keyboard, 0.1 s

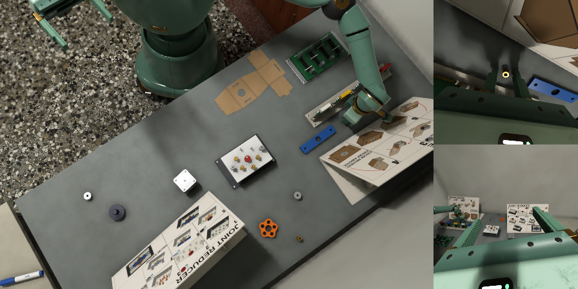R -288 722 424, 67 15 -73, -70 -22 -68, 110. L 465 1224 377, -1 100 0, -69 0 -72, 32. Base. Camera 1241, 0 98 22, 100 0 0

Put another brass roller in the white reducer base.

L> f1
